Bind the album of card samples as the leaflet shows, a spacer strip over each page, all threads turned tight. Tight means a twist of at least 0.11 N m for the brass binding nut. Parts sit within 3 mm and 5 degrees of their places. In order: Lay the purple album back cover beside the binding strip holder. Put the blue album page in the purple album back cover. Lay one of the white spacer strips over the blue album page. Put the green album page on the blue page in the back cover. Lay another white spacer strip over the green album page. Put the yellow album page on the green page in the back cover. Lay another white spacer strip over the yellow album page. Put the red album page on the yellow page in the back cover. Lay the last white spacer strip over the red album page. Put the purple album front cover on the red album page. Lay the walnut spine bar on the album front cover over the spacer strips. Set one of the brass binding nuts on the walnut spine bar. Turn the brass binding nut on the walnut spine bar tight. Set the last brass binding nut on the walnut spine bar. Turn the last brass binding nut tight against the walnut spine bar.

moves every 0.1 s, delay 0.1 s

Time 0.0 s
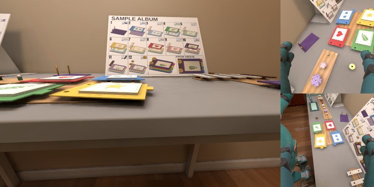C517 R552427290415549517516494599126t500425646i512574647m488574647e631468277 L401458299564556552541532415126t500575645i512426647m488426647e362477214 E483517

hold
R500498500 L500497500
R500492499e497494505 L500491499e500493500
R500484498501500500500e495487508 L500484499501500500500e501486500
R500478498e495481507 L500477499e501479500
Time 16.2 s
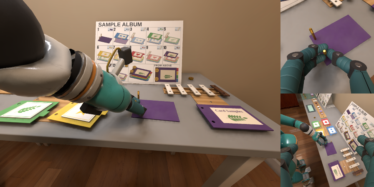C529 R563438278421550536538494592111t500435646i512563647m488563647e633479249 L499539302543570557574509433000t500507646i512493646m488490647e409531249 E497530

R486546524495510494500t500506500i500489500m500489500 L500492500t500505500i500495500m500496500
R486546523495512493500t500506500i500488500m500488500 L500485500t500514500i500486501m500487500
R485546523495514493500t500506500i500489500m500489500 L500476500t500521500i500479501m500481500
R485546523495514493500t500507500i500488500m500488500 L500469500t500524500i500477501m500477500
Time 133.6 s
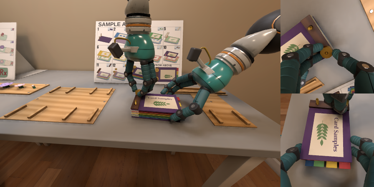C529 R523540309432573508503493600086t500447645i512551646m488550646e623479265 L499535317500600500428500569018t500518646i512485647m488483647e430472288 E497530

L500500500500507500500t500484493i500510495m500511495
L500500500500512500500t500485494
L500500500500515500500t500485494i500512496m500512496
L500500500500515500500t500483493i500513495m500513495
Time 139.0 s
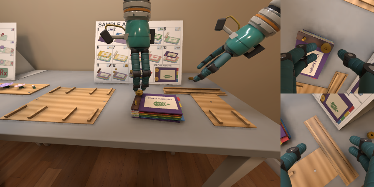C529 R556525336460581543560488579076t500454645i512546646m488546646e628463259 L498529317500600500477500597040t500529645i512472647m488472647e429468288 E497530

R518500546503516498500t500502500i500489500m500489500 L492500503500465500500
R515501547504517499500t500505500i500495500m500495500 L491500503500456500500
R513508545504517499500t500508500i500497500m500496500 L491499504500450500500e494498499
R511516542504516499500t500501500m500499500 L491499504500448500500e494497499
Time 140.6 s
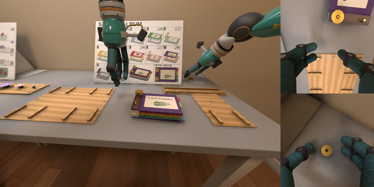C529 R568537372486577562588480544052t500465645i512534647m488534647e615476274 L484527323500600500500500400040t500529645i512472647m488472647e419468286 E497530

L492500503501446500500e494498498
L492500503501447501500e494497498
L491499503500449501500e495498499
L491499503500452500500e495500498
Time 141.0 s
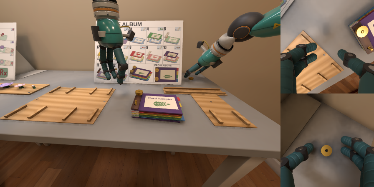C529 R568538372486577562588480544052t500465645i512534647m488534647e615476274 L480527324500600500579500439040t500529645i512472647m488472647e416468285 E497530

L492499503500460500500e494499498
L492499503500470500500
L493501502500482500500
L496498502500492500500
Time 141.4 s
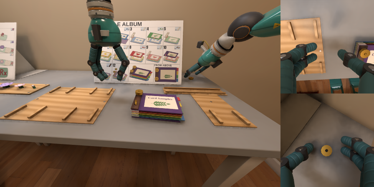C529 R568538372486577562588481544052t500465645i512534647m488534647e615476274 L476527325500600500599500485040t500529645i512472647m488472647e414468284 E497530

L498500501
hold
hold
hold
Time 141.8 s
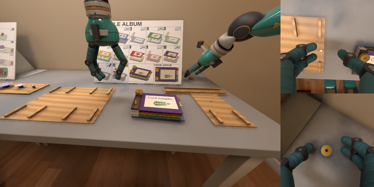C529 R568537372486577562588480544052t500465645i512534647m488534647e615476274 L475526326500600500600500493040t500529645i512472647m488472647e413468284 E497530

R501507499t500504500i500496500m500496500
R501513499t500512500i500488500m500488500
R501510500i500488500m500488500
R500503500t500512500i500488500m500488500
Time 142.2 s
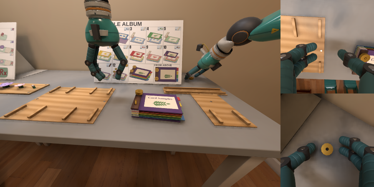C529 R568541372486577562588480544039t500471645i512528647m488528647e615478274 L475526326500600500600500492040t500529645i512472647m488472647e413468284 E497530

Rt500511500i500489500m500488500
Rt500503499i500497499m500497499
Rt500502500i500497500m500497500
Rt500502499m500497499
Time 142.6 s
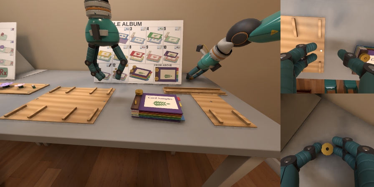C529 R568541371486577562588480544021t500480645i512518646m488519647e615478274 L475526326500600500600500492040t500529645i512472647m488472647e413468284 E497530

Rt500506499i500496499m500495499
hold
hold
Rt500503499m500495499
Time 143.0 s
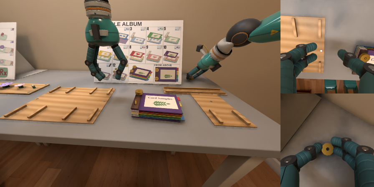C529 R568541371486577562588480544017t500482645i512514645m488519647e615478274 L475526326500600500600500492040t500529645i512472647m488472647e413468284 E497530

R500499500m500494498
R500495500
R499488498
R495480490500498500500
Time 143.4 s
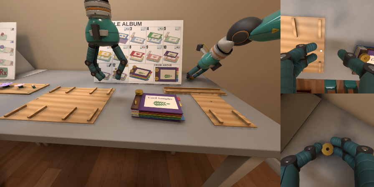C529 R568539371486577562588480544017t500482645i512514645m488518647e615478274 L475526326500600500600500492040t500529645i512472647m488472647e413468284 E497530

R490474480499495499500
R485473469498490498500e513477488
R481477461497486498500
R479485456496483498500
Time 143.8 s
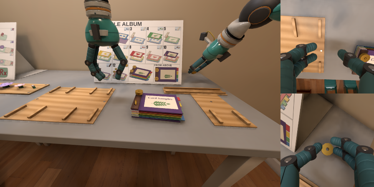C529 R563529361481578559582479554017t500482645i512514645m488518647e619471270 L475526326500600500600500492040t500529645i512472647m488472647e413468284 E497530

R477494454496481498500
R475498454496480499500
R472500456497479499500
R466499462498479500500
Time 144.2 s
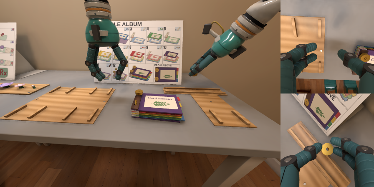C529 R550526338466582546559481578017t500482645i512514645m488518647e625465263 L475527326500600499600500492040t500529645i512472647m488472647e413468284 E497530

R460498469498480501500
R455498473498480501500
R454498474499480501500e486503517
R454497475500480502500e484503518
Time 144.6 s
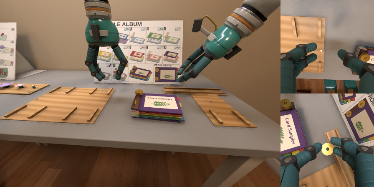C529 R531525325453582532533483593017t500482645i512514645m488518647e621466268 L475527326500600499600500492040t500529645i512472647m488472647e413468284 E497530

R454497475500480503500
R454498474501480503500
R454498474502481503500
R454497475501482504500
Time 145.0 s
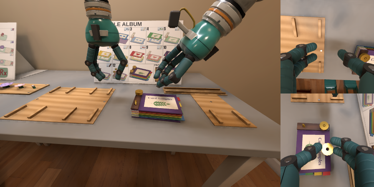C529 R510524313442580518505482598017t500482645i512514645m488518647e613470276 L475527326500600500600500492040t500529645i512472647m488472647e413468284 E497530

R455498475501484504500
R463502480501489503500e478508515
R474506485501494502500e483507511
R486508492e491507506
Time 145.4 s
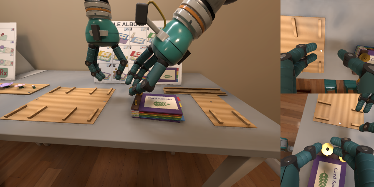C529 R494525304437577508488480597017t500482645i512514645m488518647e603474283 L475527326500600500600500492040t500529645i512472647m488472647e413468284 E497530

R495509497500499501500e497506502
R500504500
hold
hold
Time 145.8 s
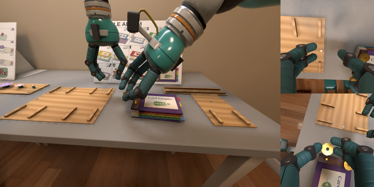C529 R492527303436576508488480597017t500482645i512514645m488518647e602475284 L475526326500600500600500492040t500529645i512472647m488472647e413468284 E497530

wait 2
R502501501
R504502501
R505502501
R505502501
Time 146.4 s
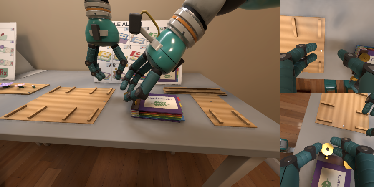C529 R494528304436577508488480597017t500482645i512514645m488518647e603475283 L475527326500600500600500492040t500529645i512472647m488472647e413468284 E497530

R505502501
R505502501
R505502501
R505502501
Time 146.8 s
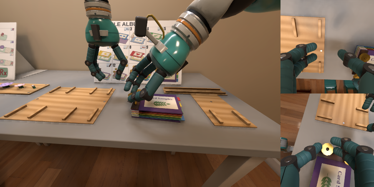C529 R496529304436577508488480597017t500482645i512514645m488518647e605475282 L475527326500600500600500492040t500529645i512472647m488472647e413468284 E497530

R503503501
R502504501
R501505500
R500505500
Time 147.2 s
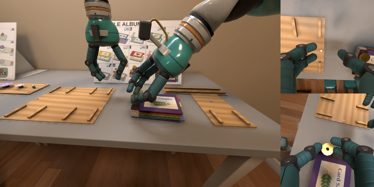C529 R497530304436576508488480597017t500482645i512514645m488518647e606476281 L475527326500600500600500492040t500529645i512472647m488472647e413468284 E497530

R500505500
R500505500
hold
R500501500
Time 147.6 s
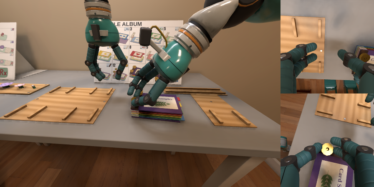C529 R497532304436576508488480597017t500482645i512514645m488518647e606477281 L475526326500600500600500492040t500529645i512472647m488472647e413468284 E497530

R500501500
hold
Rm500496499 Lt500497500i500503500m500503500
Rt500501500m500499500 Lt500495499i500505499m500504499
R500500500t500499500i500501500m500501500 Lt500497500i500503500m500503500
Rt500497500i500503500m500502500 Lt500494499i500505499m500505499
R500498500t500496500i500504500m500503500 Lt500501500i500500501m500499500
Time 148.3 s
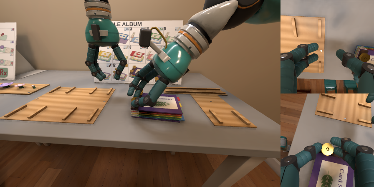C529 R497532304436577508488480597018t500481645i512514645m488519647e606477281 L475527326500600500600500492033t500525645i512476646m488475646e413468284 E497530

R500494500t500495500i500505500m500504500 Li500499500m500499500
R501490501t500489500i500513501m500511500 Lt500502501
R507488502499502501500t500485500i500518501m500515500
R515489503497503501500t500488500 L501500499
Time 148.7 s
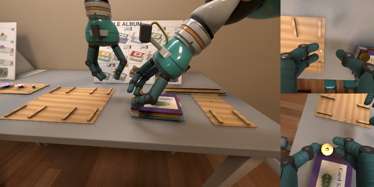C529 R497530304436577508488480597030t500475646i512520646m488524647e606476281 L475526326500600500600500492033t500526645i512476647m488476646e413468284 E497530

R527497504495505502500 L506500494
R537506506494507503500 L512501489
R541511506494507504500i500502500m500501500 L520502482501502500500
R539511507495506503500 L526502476501503500500
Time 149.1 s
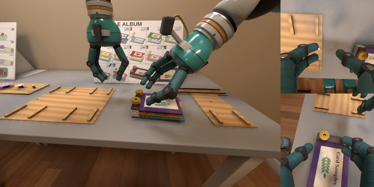C530 R512530301434575508496486599055t500463646i512535646m488536647e619476268 L481528318500600500600500492033t500525646i512476646m488475646e417470279 E497530

R530508505496505502500 L528502473500503500500
R519505503 L528502473499504500500
R509503502499501500500 L528503473500504500500
L527505475500504500500
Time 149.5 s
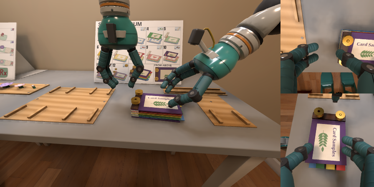C529 R522532309432573508503492600055t500463646i512535646m488536647e624474265 L491528311500600500599500486033t500525646i512475646m488475646e421470286 E497530

L520510482500503500500
L512515489500502500500
L505516494
L501514498
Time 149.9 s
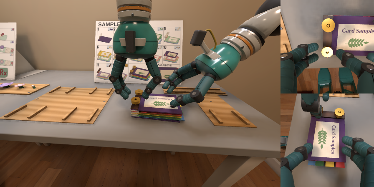C529 R523533309433573508504492600056t500463646i512535646m488536647e624474265 L498532304500600500598500483033t500525646i512475646m488475646e425472287 E497530

L500510500
L500506501
hold
hold
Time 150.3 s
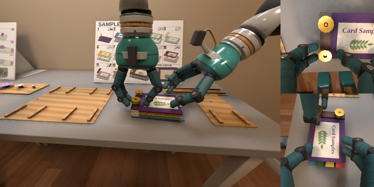C529 R522532309433573508503492600056t500463646i512535646m488536647e624474265 L499536303500600500598500482033t500525645i512475646m488475646e425475287 E497530

Lt500501500
hold
Rt500496500i500504500m500504500
Rt500487500i500513500m500512500
R500499500t500480500i500521500m500520500
Rt500482500i500519500m500518500
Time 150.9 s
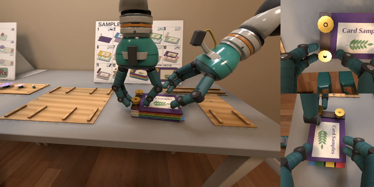C529 R522533309433573508503492600063t500459646i512539646m488540647e624475265 L499536303500600500598500482033t500525645i512475646m488475646e425475287 E497530

Rm500512499 Lt500502500
Lt500502501
hold
hold
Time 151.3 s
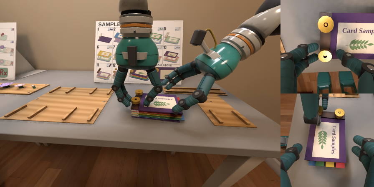C529 R522532309433573508503492600099t500442646i512558647m488557647e624474265 L499536303500600500598500482033t500525645i512475646m488475646e425475287 E497530

hold
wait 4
R500499500
hold
R500499501 Lt500502501
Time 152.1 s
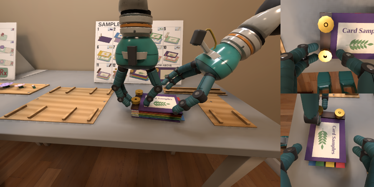C529 R522532309433573508503492600100t500441646i512558647m488558646e624474265 L499536303500600500598500482033t500525645i512475646m488475646e425475287 E497530

hold
hold
R500501500
hold
R500502500
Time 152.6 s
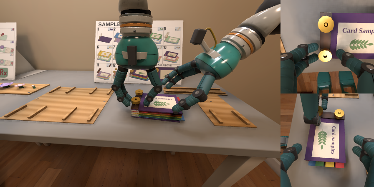C529 R522532309433573508503492600100t500441646i512558647m488558646e624474265 L499536303500600500598500482033t500525646i512475646m488475646e425475287 E497530

R500507500 Lt500503500
R500512500e499503501
R500514500e498504501
R500514500e499506501
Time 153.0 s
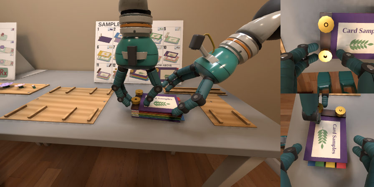C529 R522536309433573508503492600100t500441646i512558647m488558646e623476266 L499536303500600500598500482034t500526645i512475646m488475646e425475287 E497530

R500512500e499506500 Le501497501
R501509500 Lt500501501
R500503501
hold
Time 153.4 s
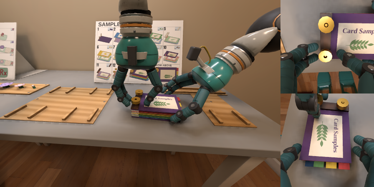C529 R522540309433573508503492600100t500441646i512558647m488558646e623478266 L499536303500600500598500482035t500527645i512475646m488475646e425474287 E497530

R500501500
hold
Rt500505500i500496500m500495500 Lt500500501
Rt500513500i500488500m500487500
Ri500488500
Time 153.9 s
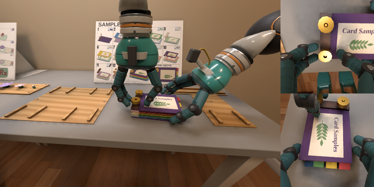C529 R522541309433573508503492600098t500442646i512558646m488557646e623478266 L499536303501600500598500482034t500526646i512475646m488475646e425474287 E497530

Rt500501500i500496500m500496500 Lt500501500
Ri500499500m500500501
Rt500503501i500498501m500499501 Lt500500499
hold
Rt500507500i500495500m500495500
Rt500506500
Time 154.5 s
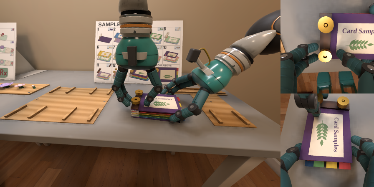C529 R522541309433573508504492600087t500447646i512552646m488550647e623478266 L499536303500600500598500482034t500526645i512475646m488475646e425474287 E497530

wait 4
Lt500499501
hold
hold
hold
L499498499500501501500t500495500i500504500m500503501
L499494499t500487499i500512500m500511500
L500494499500502500500m500511500
Lt500494500i500505500m500507500
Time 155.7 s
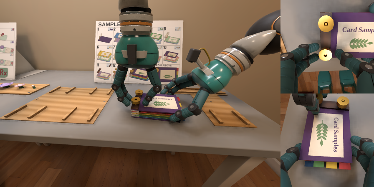C529 R522541309433573508504492600087t500447646i512552646m488550647e623478266 L499535303500600500598500481026t500521646i512479647m488478647e425474287 E497530

L500500500500501500500t500499499m500501499
L500500500500504500500t500494497i500504498m500504498
L500500500500514500500t500490496i500508497m500507497
L500500500500525500500t500489496i500508497m500508497
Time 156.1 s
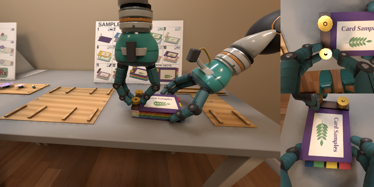C529 R522541309433573508503492600087t500447646i512552646m488550647e623478266 L499535303500600500597500478017t500517646i512483647m488482647e425473287 E497530

L499500500499540500500i500508497m500508497
R500500500 L499499499499552500500t500490496
L499499500500557500500
L500500500500558500500e500494500
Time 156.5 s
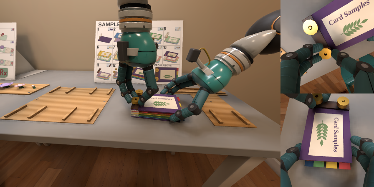C529 R522541309433573508504492600087t500447646i512552646m488550647e623478266 L498534303500600500562500421015t500515645i512484646m488483646e425473287 E497530

L500500500500558500500
L499499500500558500500
L499500500499558500500
L500500501499558500500
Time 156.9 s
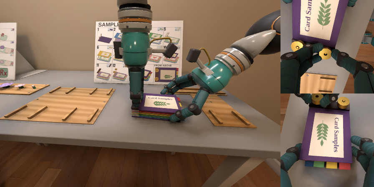C529 R523541309433573508504492600087t500447646i512552646m488550647e623478266 L498535303500600500490500401015t500515645i512485646m488483646e425472287 E497530

L500500501500559500500e500496501
L500500500500559500500
L500499501500558500500
L501499501499558500500
